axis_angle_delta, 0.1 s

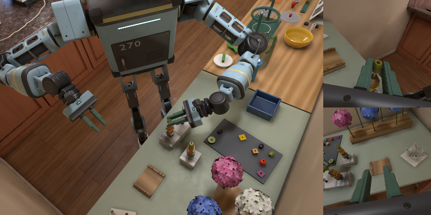R 449 -242 291, 67 46 -58, 57 -82 0, 24. L 433 22 169, -12 -94 -31, -99 13 0, 18. Base. Camera 941 -108 972, -59 11 -80, 28 96 -7

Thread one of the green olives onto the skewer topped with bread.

right position: 0.0 0.0 0.0
left position: 0.0 0.0 -1.7; rotation: 0.00 0.11 0.99 0.2; gripper: 1.6
base: 0.0 0.0 0.0
